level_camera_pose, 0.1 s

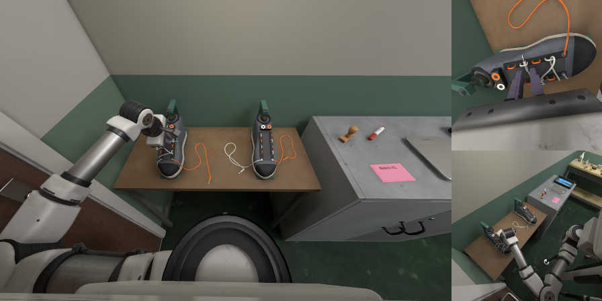R -246 463 440, 0 90 43, 0 43 -90, 15. Base. Camera 602, 0 77 63, 100 0 0
R439616360500590543500543410015 B500500500

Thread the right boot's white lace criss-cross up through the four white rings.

R440614359500590543500543410015
